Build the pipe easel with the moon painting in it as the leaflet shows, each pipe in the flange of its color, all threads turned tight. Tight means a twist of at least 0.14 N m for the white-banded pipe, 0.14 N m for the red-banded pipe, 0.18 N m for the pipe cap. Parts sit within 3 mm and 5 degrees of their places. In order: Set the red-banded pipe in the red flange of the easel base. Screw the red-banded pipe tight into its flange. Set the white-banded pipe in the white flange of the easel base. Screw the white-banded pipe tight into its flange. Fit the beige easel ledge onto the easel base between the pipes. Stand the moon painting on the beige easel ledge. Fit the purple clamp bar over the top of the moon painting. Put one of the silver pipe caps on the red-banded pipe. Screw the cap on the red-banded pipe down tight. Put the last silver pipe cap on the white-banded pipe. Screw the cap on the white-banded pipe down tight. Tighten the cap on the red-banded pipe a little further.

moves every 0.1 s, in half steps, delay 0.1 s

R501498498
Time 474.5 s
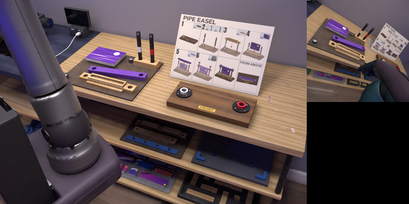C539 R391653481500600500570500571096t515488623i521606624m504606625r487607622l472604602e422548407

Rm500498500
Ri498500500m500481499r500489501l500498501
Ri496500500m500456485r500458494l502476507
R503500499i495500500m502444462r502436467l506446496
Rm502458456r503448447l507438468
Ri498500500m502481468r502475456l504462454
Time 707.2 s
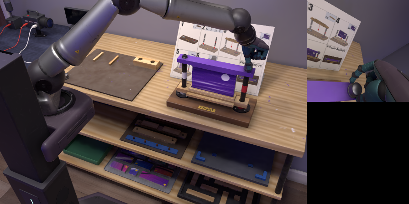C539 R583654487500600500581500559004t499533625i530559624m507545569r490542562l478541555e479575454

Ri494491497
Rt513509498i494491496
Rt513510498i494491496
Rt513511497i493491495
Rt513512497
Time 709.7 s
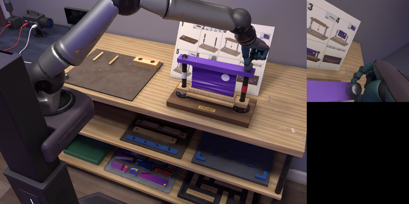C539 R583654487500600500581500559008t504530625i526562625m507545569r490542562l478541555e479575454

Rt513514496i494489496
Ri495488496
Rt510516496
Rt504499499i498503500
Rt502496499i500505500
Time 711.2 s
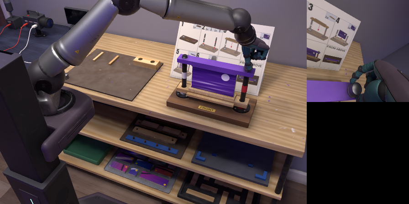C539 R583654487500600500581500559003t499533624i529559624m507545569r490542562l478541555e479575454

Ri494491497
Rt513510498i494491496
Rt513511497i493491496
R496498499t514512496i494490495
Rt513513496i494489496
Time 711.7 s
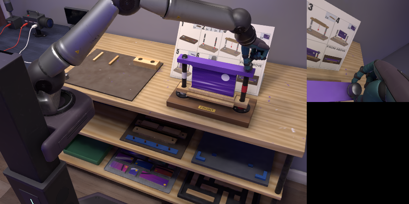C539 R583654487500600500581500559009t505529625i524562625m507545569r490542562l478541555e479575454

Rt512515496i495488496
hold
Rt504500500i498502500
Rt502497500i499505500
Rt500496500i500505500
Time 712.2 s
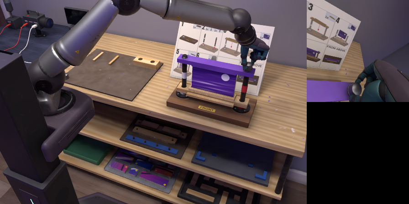C539 R583654487500600500581500559014t514526625i515566625m507545569r490542562l478541555e479575454

Rt496498500i505503500
Rt489501500i511499500
Rt485506500i515494500
Rt486508499i513492499
Rt494510499i505491499
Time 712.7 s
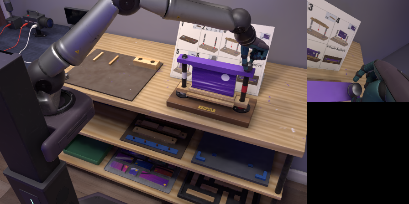C539 R583654487500600500581500559017t505524625i526568625m507545569r490542562l478541555e479575454

Rt504512499i497489498
Rt510514499i492487497
Rt513509500
Ri494491497
Rt513509499
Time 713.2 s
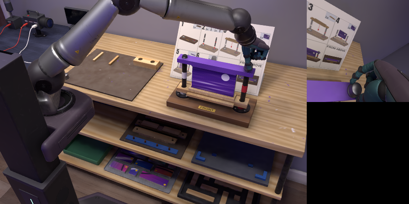C539 R583654487500600500581500559004t500533625i529559625m507545569r490542562l478541555e479575454

Rt513510498i494491496
Rt513511497i493491496
Rt514512496i493491495
Rt513513496i493490495
Rt513514496i495489496
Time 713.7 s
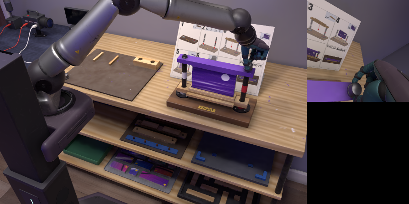C539 R583654487500600500581500559010t506529625i523563625m507545569r490542562l478541555e479575454

Ri496488496
Rt504500499i496501500
Rt502498499i498504500
Rt501496499i500505500
R496498499t498498500i503504500
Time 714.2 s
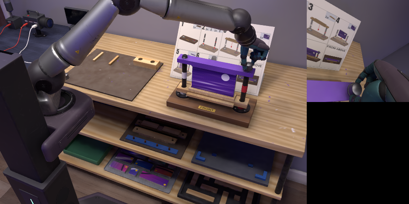C539 R583654487500600500581500559016t514525625i515567625m507545569r490542562l478541555e479575454

Rt491500500i508501500
Rt486504500i514496500
Rt485508500i515492500
Rt491509500i509492500
Rt500511500i500490499
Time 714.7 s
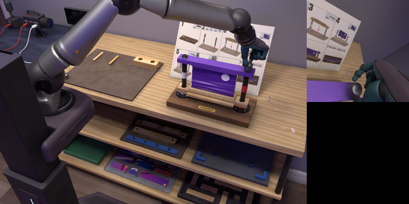C539 R583654487500600500581500559014t501526625i529567625m507545569r490542562l478541555e479575454

Rt508513499i493487497
R498498499t511514499i492486496
Rt512509500i494491497
Rt513508499
Rt514509498i494492496
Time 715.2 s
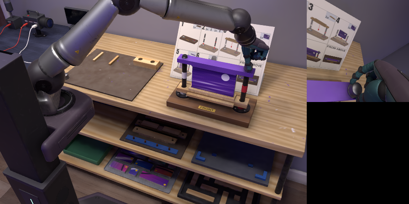C539 R583654487500600500581500559004t499533625i529559625m507545569r490542562l478541555e479575454

Rt514510498i494491496
Rt513511497i493491496
Rt513513496i493490495
Rt513514496i494489496
Ri495488496
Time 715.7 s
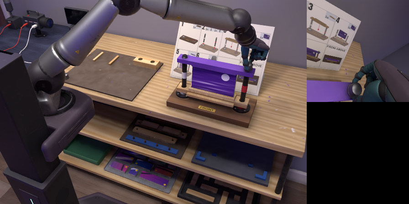C539 R583654487500600500581500559011t507528625i522563625m507545569r490542562l478541555e479575454

hold
Rt503499499i498503500
Rt501496499i499505500
Rt500496499i501505500
Rt494498500i505503500
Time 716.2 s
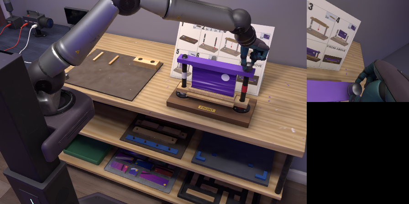C539 R583654487500600500581500559016t514525625i515567625m507545569r490542562l478541555e479575454

Rt488503500i512498500
Rt484507500i515494500
Rt488509500i512492500
Rt496510500i504491499
Rt506512499i496488497
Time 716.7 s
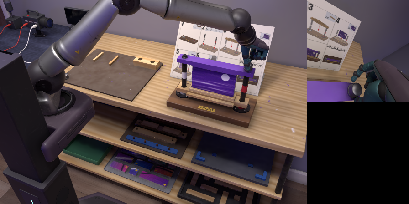C539 R583654487500600500581500559012t499528625i531565625m507545569r490542562l478541555e479575454

Rt511514499i492486496
Rt513509499i494491497
Ri494491497
Rt513509499i494492497
Rt513510498i494491496
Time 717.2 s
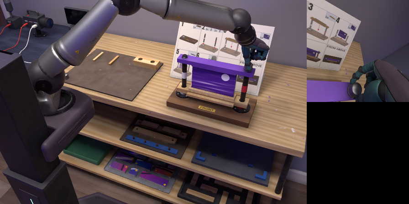C539 R583654487500600500581500559005t501532625i528559625m507545569r490542562l478541555e479575454

Rt513511497i493491496
Rt513512496i493490495
Rt513513496i494490496
Rt512515496i495489496
hold
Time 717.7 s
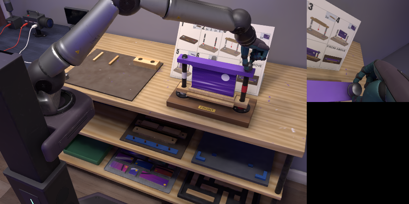C539 R583654487500600500581500559012t509527625i520564625m507545569r490542562l478541555e479575454

Rt504500500i497502500
Rt502497499i499504500
Rt501496499i499505500
Rt497498500i503503500
Rt490501500i509500500
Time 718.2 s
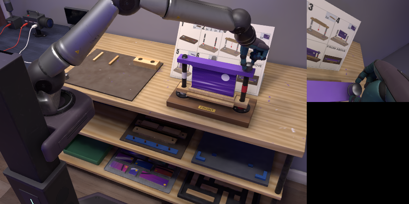C539 R583654488500600500581500559018t514524624i515568625m507545569r490542562l478541555e479575454

Rt485505500i515495500
Rt485508500i514493500
Rt493509500i508492500
Rt503512499i499490498
Rt510514499i493487497
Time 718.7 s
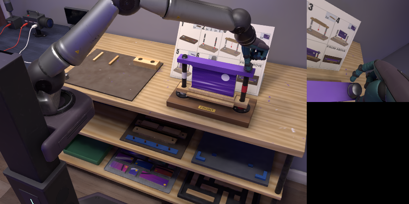C539 R583654487500600500581500559010t497529625i532563625m507545569r490542562l478541555e479575454

Rt511514499i492487496
Rt512509500i494491497
Rt512509499i494491496
Rt514509498
Rt514510497i494491496
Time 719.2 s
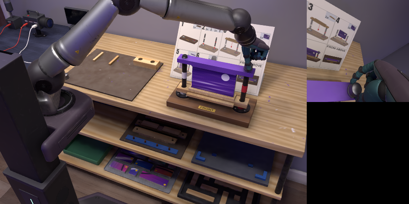C539 R583654487500600500581500559005t501532625i528560625m507545569r490542562l478541555e479575454

R496498499t514511497i493491496
Rt514512497i493490496
Rt513514496i494489496
Rt512515496i496488496
hold
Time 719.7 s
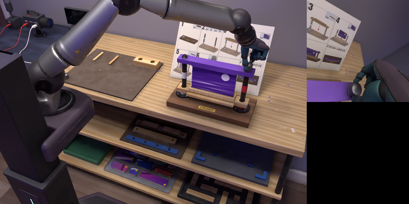C539 R583654487500600500581500559013t509527625i519564625m507545569r490542562l478541555e479575454

Rt504498500i498503500
Rt502496500i499506500
Rt499496499i501505499
Rt493499499i506502499
Rt487503500i513497500
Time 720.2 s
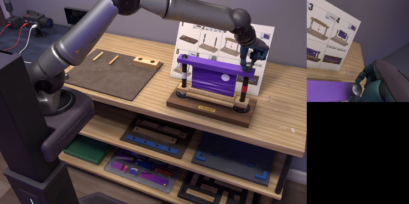C539 R582654488500600500581500559019t515523625i516570625m507545569r490542562l478541555e479575454

Rt484507500i515493500
Rt489509500i510492500
Rt498511499i502490499
Rt508513499i495488498
Rt511514498i492486496
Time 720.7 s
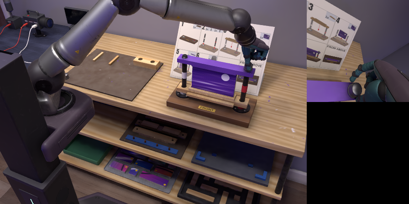C539 R583654487500600500581500559007t498531625i532562624m507545569r490542562l478541555e479575454

Rt513509500i494491497
Ri494491497
Rt513509499
Rt513510498i493491496
Rt514511497
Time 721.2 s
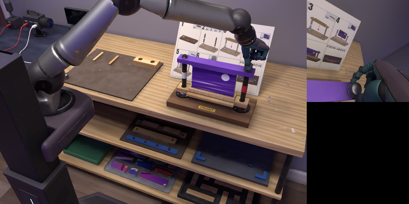C539 R583654487500600500581500559006t502531625i528560625m507545569r490542562l478541555e479575454

Rt514512496i493490495
Rt513513496i494489496
Rt512514496i494488496
Rt511515496
Rt504500500i497502500
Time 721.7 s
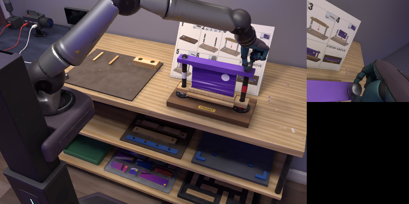C539 R583654487500600500581500559013t511527625i518565625m507545569r490542562l478541555e479575454

Rt502497500i499505500
Rt500496499
Rt496498499i505503499
R498500499t489501500i511499500
Rt484506500i515495500
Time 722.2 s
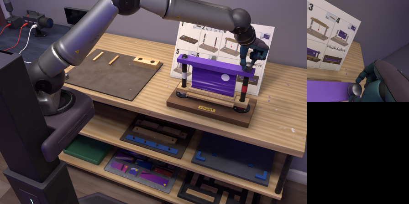C539 R583654487500600500581500559019t514523624i516570625m507545569r490542562l478541555e479575454

Rt486508500i513493500
Rt495510499i506491499
Rt505512499i498489498
Rt511514499i493486497
Rt513510500i493490497
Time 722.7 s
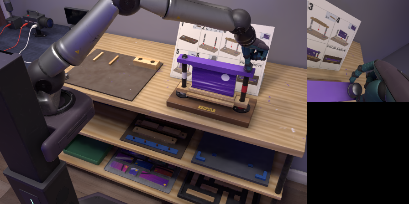C539 R583655487500600500581500559005t499532624i531560624m507545569r490542562l478541555e479575454

hold
Rt512509499i494492497
Rt513510498i494492496
Rt513511497i493491496
Rt513512496i493491495
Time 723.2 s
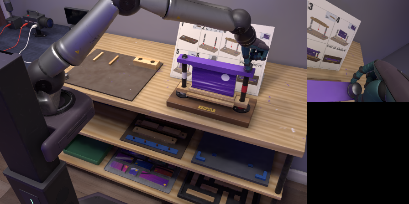C539 R583654487500600500581500559007t503530625i527560625m507545569r490542562l478541555e479575454

Rt513513496i494490496
R496496499t513514496i495489496
Ri496488496
Rt505500500i496502500
Rt502498499i498504500
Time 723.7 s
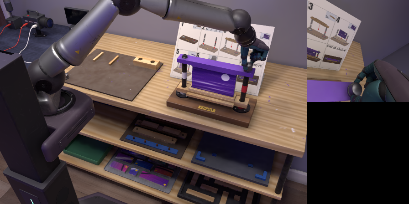C539 R583655487500600500581500559013t512527625i517565625m507545569r490542562l478541555e479575454

Rt501496499i500506500
Rt498497500i503504500
Rt492500500i509501500
Rt486504500i514496500
Rt485508500i514492500
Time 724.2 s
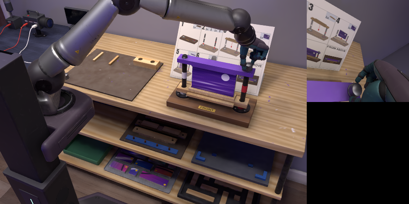C539 R583654488500600500581500559020t512523625i519570625m507545569r490542562l478541555e479575454

Rt491509500i509492500
Rt500511500i500490499
Rt509514499i494487497
Rt511514499i492486496
Rt512509499i494491497
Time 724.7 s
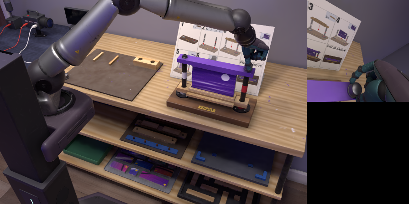C539 R583654487500600500581500559004t499533625i530559625m507545569r490542562l478541555e479575454

Rt513508499
Ri494492496
Rt513510498i493491496
Rt513511497i492491496
Rt513512496
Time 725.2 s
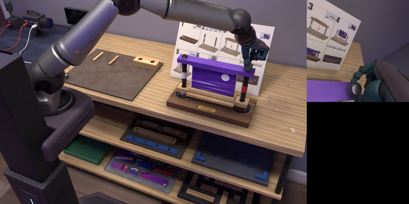C539 R583655487500600500581500559008t503530625i526561625m507545569r490542562l478541555e479575454

Rt513514496i495489496
Rt512515496i496488496
hold
Rt503499499i497503499
Rt501496499i499506499
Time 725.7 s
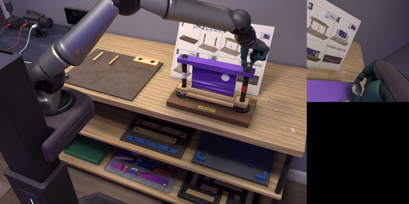C539 R583655487500600500581500559013t514527625i516565625m507545569r490542562l478541555e479575454

Rt499496499
Rt494498500i505503500
R499500497t488502500i512498500
Rt485507500i516493500
Rt488509500i512491500
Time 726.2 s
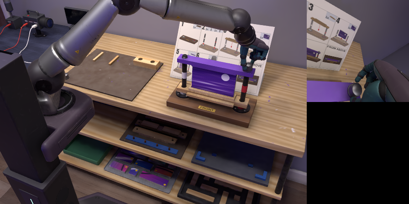C539 R583654488500600500581500559019t509523625i521570625m507545569r490542562l478541555e479575454

Rt496510500i504491500
Rt506513499i496489498
Rt511514498i492487496
Rt513509500i494490497
Rt512508500i494491497
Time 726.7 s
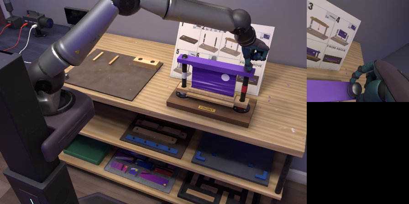C539 R583655487500600500581500559003t499534624i530559624m507545569r490542562l478541555e479575454

Rt513509499i494491497
Rt513510498i493491496
Rt513511497i493491496
Rt513512496i493490495
Rt513513496i494489496
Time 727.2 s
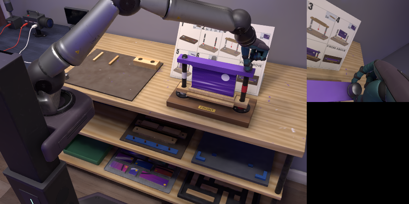C539 R583655487500600500581500559009t505529625i524562625m507545569r490542562l478541555e479575454

Rt512515496i496489496
Ri497488496
Rt504500500i497502500
Rt502497499i498505500
Rt501496499i500505500
